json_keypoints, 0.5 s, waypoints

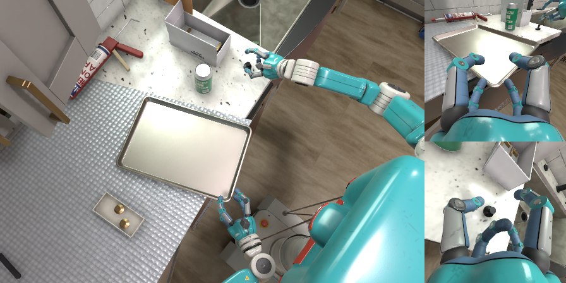R 589 -332 63, 80 2 -60, 1 -100 -1, 53, tips 0 -33 123, 48 0 123, 0 34 124, 17 0 84. L 358 82 61, 88 -43 -20, -18 -70 69, 58, tips 0 39 124, 32 0 124, 0 -32 123, -34 0 123. Camera 314 233 1063, 19 -24 -95, -76 -65 1
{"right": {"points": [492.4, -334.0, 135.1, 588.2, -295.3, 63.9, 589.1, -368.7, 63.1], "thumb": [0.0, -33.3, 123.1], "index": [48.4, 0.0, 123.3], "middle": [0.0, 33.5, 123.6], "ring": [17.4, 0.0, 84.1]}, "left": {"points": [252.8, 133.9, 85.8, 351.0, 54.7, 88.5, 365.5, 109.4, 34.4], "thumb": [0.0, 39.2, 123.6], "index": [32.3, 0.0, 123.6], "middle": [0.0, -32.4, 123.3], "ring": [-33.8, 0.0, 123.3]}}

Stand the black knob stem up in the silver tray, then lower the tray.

{"right": {"points": [492.3, -333.6, 134.9, 588.1, -294.9, 63.7, 589.1, -368.3, 62.9], "thumb": [0.0, -33.4, 123.1], "index": [48.4, 0.0, 123.4], "middle": [0.0, 33.2, 123.6], "ring": [17.4, 0.0, 84.0]}, "left": {"points": [245.5, 136.1, 13.4, 343.7, 64.6, 35.8, 362.5, 101.5, -5.7], "thumb": [0.0, 29.7, 122.1], "index": [25.0, 0.0, 122.0], "middle": [0.0, -25.5, 121.6], "ring": [-26.2, 0.0, 121.7]}}
